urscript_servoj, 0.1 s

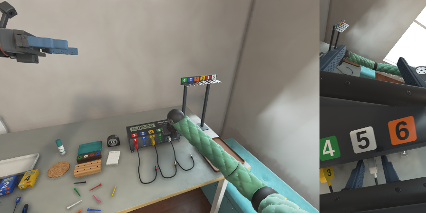R joints 34 33 -29 105 36 -98 29, 827 -272 45, 37 2 -93, 6 -100 0, 36. L joints 57 28 -12 118 -72 74 3, 641 100 591, 1 -99 -13, -97 -4 25, 110. Torso joints 615. Camera 151 -25 643, 85 -24 -47, -27 -96 0
servoj([0.6002, 0.5802, -0.4975, 1.8377, 0.6344, -1.7118, 0.5134]) # right
rq_move(172) # right
servoj([0.9992, 0.4808, -0.2137, 2.0597, -1.2583, 1.2982, 0.0524]) # left
rq_move(0) # left
set_torso([0.615])

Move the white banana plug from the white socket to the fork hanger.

servoj([0.6011, 0.5813, -0.4979, 1.8368, 0.6388, -1.7108, 0.5071]) # right
rq_move(255) # right
